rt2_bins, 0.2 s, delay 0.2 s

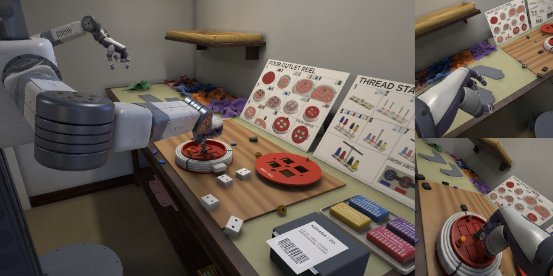R 483 -282 871, 20 28 -94, 74 59 34, 0, tips 21 44 80, 17 49 125, 6 44 74, -10 41 67, -23 39 60. L 421 360 1030, -10 -36 -93, -97 23 2, 27, tips 15 -14 124, 21 -77 125, 6 -34 76, -9 -32 67, -20 -34 61. Base. Camera 69 -959 1225, 49 78 -39, 85 -53 0

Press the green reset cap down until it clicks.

0 128 128 126 128 128 128 255 128 128 128 128 127 127 128 128 128 128 128 128 128 128 128 128 128 128 128 128 128 184 128 128 128 128 128 128 128 128 128 128 128 128 128 128 128 128 128 128
